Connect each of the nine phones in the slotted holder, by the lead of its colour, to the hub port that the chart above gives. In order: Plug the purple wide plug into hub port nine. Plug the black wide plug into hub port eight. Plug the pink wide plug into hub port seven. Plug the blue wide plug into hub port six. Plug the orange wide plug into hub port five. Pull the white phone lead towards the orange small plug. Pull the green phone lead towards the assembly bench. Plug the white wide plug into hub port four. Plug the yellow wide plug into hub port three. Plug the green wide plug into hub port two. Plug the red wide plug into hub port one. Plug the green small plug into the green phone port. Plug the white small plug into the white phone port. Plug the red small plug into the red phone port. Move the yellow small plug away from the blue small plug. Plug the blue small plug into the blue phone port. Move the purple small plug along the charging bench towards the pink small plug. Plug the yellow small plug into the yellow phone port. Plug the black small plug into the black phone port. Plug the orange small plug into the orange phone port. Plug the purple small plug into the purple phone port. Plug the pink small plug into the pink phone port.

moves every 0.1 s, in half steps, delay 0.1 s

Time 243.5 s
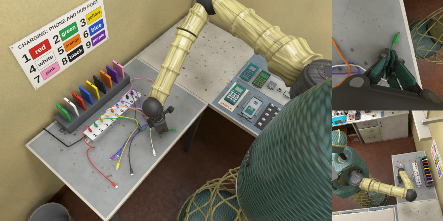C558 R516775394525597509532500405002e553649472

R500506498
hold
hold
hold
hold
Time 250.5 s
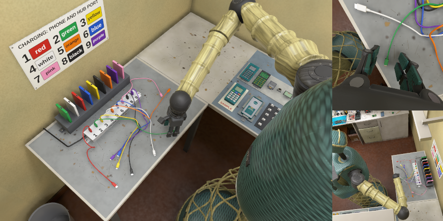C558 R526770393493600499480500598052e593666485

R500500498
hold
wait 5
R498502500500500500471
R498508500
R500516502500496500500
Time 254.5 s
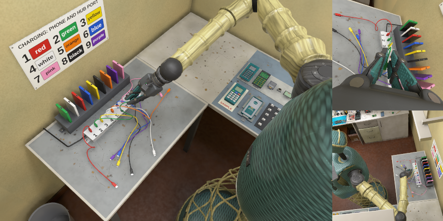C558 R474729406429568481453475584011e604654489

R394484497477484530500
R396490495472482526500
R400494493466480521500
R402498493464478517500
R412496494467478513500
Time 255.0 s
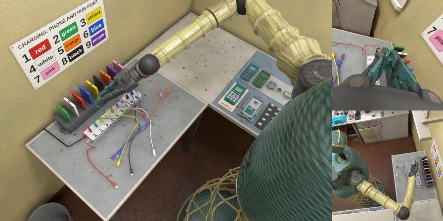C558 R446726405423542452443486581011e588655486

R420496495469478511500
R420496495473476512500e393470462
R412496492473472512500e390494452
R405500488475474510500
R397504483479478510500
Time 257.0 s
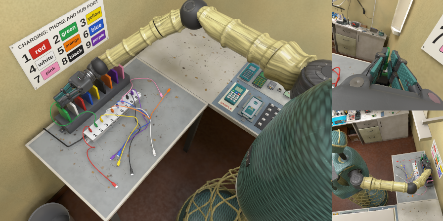C558 R404733402439511422421500562011e538658460

R496506498
R498506496
R496506496
R496508496
R500506498502500498500
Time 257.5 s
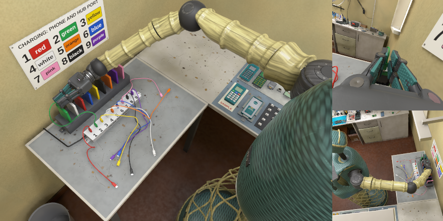C558 R403735402439511422421500562011e537660459

R506504505506500497500
R507504507507500495500
R507504507507500493500
R507504507507500493500
R505504507
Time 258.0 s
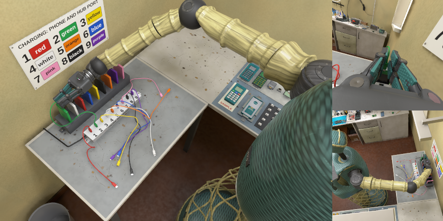C558 R404735402439516422421500562012e537656460

hold
hold
hold
R502506502502502498490
R502506500
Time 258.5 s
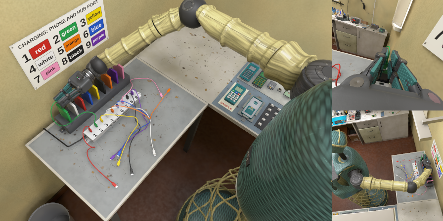C558 R404735403439517423421500562011e537655460

hold
R500506500
R500512498
R500518498
R502524500
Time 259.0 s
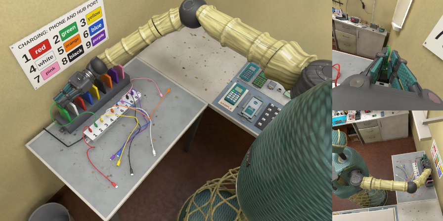C558 R404735402439517423422500562011e537656460

R502526500
R502526500
R500518500502498498500
R502512500
R500506500
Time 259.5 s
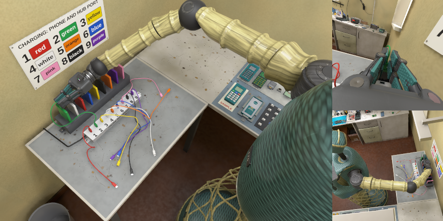C558 R404736402439516422421500562011e536657459

hold
hold
R502504500502502498513
hold
hold
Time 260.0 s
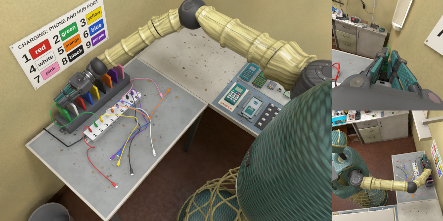C558 R404737403439517423422501562024e537656460

R500500500
R504498504
R511496511
R518484522
R527466533
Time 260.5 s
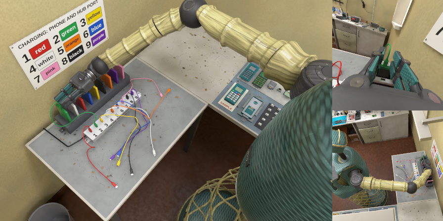C558 R406735405439518423422500562024e539655462

R527436533
R522406522
R530402505507494507500
R553428491521488514500
R566460484530480523500e546454530
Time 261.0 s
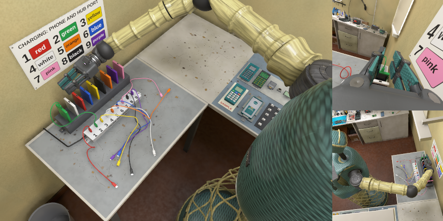C558 R416715409441520422420492559024e550638471

R562484479538474527500e532460519
R554502477544468530500e515460507
R548508474544464530500e504462500
R546510474542460530500
R546510476542458530500
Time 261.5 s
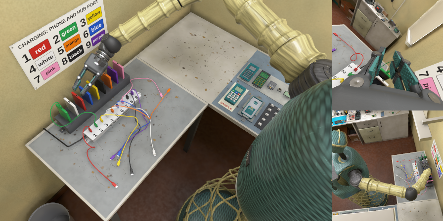C558 R431714403457536418415453524024e555628474

R546512478539456532500
R546514478537456531500
R546516480536454529500
R546514478534452529500
R546514480529454531500
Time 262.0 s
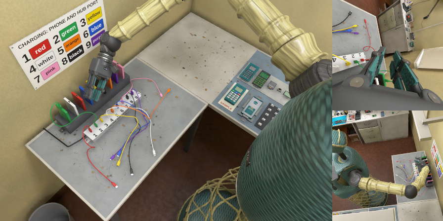C558 R444718398477555419434431472024e554619472

R548514480527452531500
R550516482527452531500
R550516480527452531500e500480496
R550518480525452530500
R550518482523452530500
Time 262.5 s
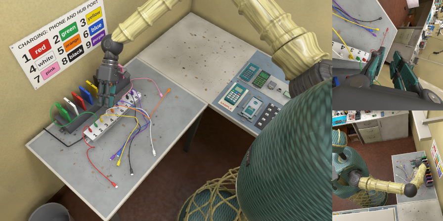C558 R457722393493570429478429433024e554614471

R548516484523452530500
R548518482525450530500
R548520482526450528500
R546518482524450526500
R544520484524450526500
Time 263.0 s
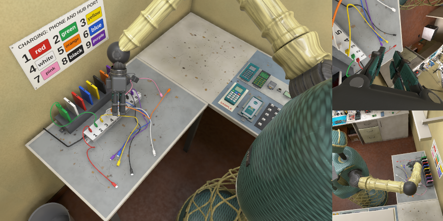C558 R470727388501583445531447421024e553606468

R542520484526450526500e484460477
R540520483526450524500e477458470
R540520481528448523500e467452459
R538520481528448521500e459446446
R536522481528448519500
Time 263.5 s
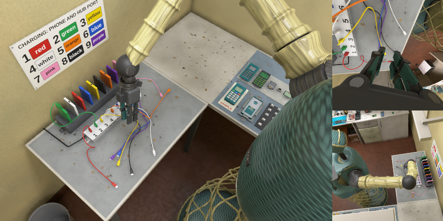C558 R481733384502595468575477438024e545594459

R534522481527446516500
R532524481527446514500
R534530481527444510500e434456404
R534532479527444508500e433466400
R536540475526444506528e431480398
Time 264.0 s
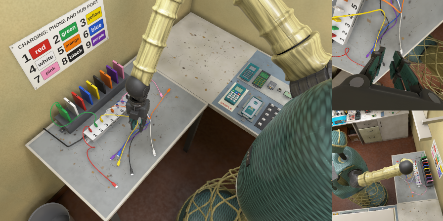C558 R490741379500600493598499482024e529581435

R540546473524444504500e429496395
R543562472518452502500e433524414
R545578472512462499500e439558444
R540584479506474499500e452580480
R529580487
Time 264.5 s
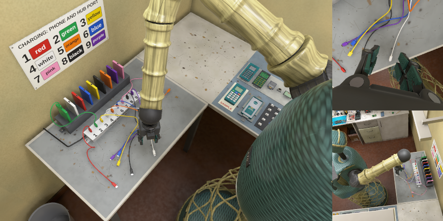C558 R502759372499600507597500523052e512591417

R517564491500498500500
R508542497
R502522498
hold
hold
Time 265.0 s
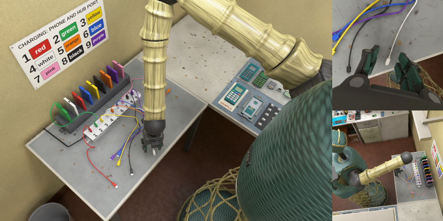C558 R504769371499600507597499524052e508602418

hold
R500500500
R502500500500500500471
R502502500
R502506502
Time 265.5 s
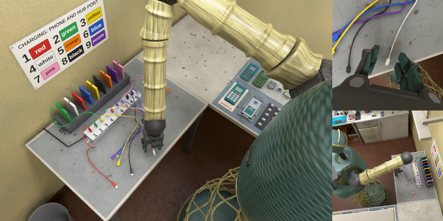C558 R504769371499600507597500524036e508603419

R504510504
R506516505500502500500
R508520505
R508524505500502500500
R506524503
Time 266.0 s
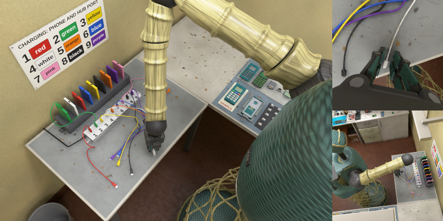C558 R506774372499600507597499523023e508608421

R502520500
R500514498
R500508498
hold
R500508500500502502490
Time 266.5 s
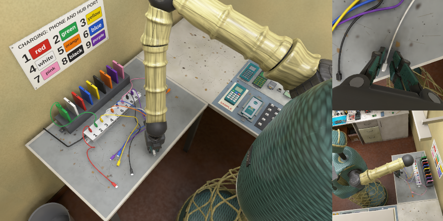C558 R506777373499600507597499522023e507610421

R500508500500502502490
R500508498502500500486
R498506498
hold
hold
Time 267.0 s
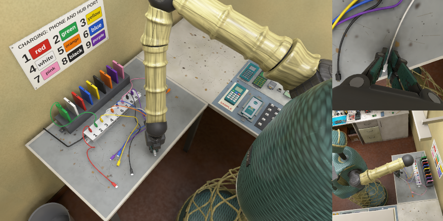C558 R506777373499600507598499522011e507610421

hold
hold
R496494498500500502494
R494480495500500502494
R491452493500500500494
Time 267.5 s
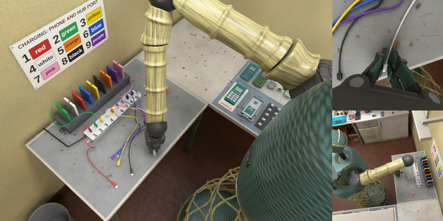C558 R505775372499600506598500522011e508609421

R485430491e510426477
R464422477e508416459
R441426463e501420440
R420446453e492446433
R405468443e485480444
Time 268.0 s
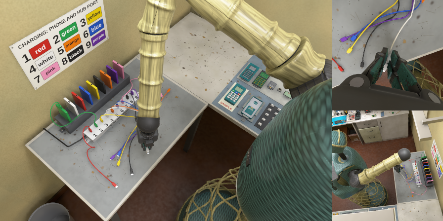C558 R493757365499600507598500522011e508590409

R397486437e479510460
R395490439500502502500e480526476
R415468460498506502500
R441442485494514499500
R463440507484530495500
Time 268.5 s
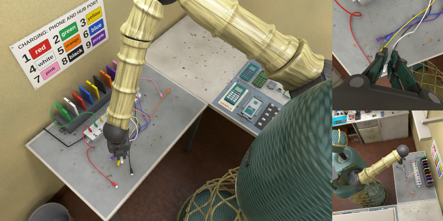C558 R469749353500600505599499517011e507591406

R478456522475544490500e542524612
R481472528467550485500
R484480527466552481500
R486484521468552475500
R488484519468548473500
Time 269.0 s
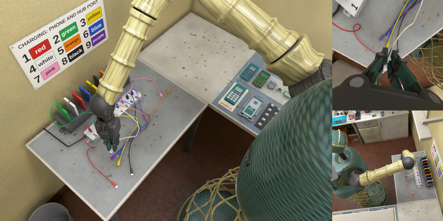C558 R464740359511596476595483474011e519602435

R488486521471548469500
R486488523471548465500e538576570
R484488523473546463500
R482486522475542462500
R478482520478542458500
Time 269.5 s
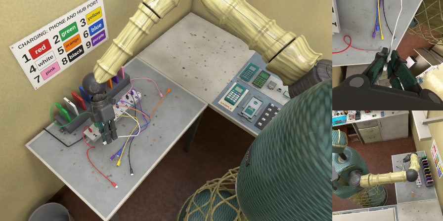C558 R459736365523580445565446447011e528620451

R476482522482542456500
R474482526486542455500
R471482528488540455500
R469482529490542455500e505530508
R465480529492544457500e505524508
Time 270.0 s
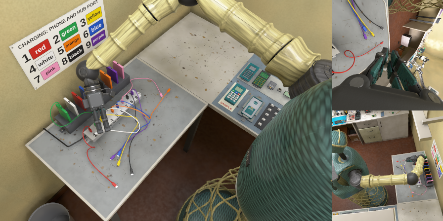C558 R452731372526561425513421440011e529629454

R463482531494546457500
R463484529494546459500
R461486531493548461500
R463486531493550465500
R463488531491552467500
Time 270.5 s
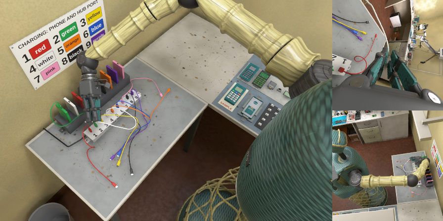C558 R441727381510548413458423453011e532631457

R465490531489552467500
R465492529485552469500
R465494527481552470500
R470496525477550470500
R469496527475550470500
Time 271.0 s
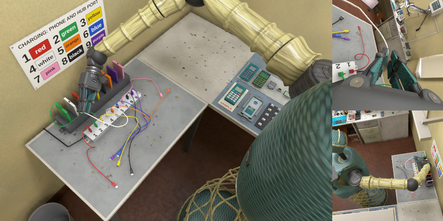C558 R432725389480535409422438494011e539634463

R469496529471548469500
R467498531467546469500e534542525
R467502531465544469500e534548523
R465502533463542469500
R460506539461538468500
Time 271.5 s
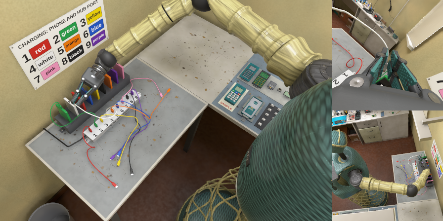C558 R422724398450518415415470544011e547644469

R458512542460532470500
R456520540468522475500
R459526537479510482500
R472528524491504491500
R487524509
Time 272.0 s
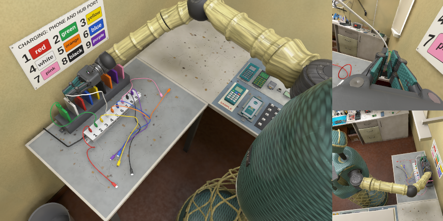C558 R412730409439509421421500561011e544653465

R498514502
R498502498
hold
hold
hold
